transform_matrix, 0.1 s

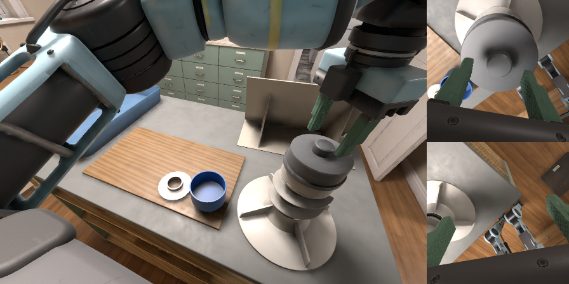R 439 -332 308, 0 0 -100, -57 -82 0, 110. L 485 -63 289, 1 -1 -100, -81 -58 -1, 58. Base. Head 23 42. Camera 206 32 473, 69 28 -67, 38 -92 0
right matrix: 0.820 -0.573 0.001 0.439 -0.573 -0.820 -0.001 -0.332 0.001 0.001 -1.000 0.308; gripper: 0.110
left matrix: 0.583 -0.812 0.012 0.485 -0.812 -0.584 -0.007 -0.063 0.013 -0.006 -1.000 0.289; gripper: 0.058
base: 0.000 0.000 0.000
head: 0.393 0.733

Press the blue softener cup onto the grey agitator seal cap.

right matrix: 0.820 -0.573 0.001 0.439 -0.573 -0.820 -0.001 -0.332 0.002 0.001 -1.000 0.308
left matrix: 0.584 -0.812 0.012 0.480 -0.812 -0.584 -0.006 -0.035 0.012 -0.006 -1.000 0.303; gripper: 0.090
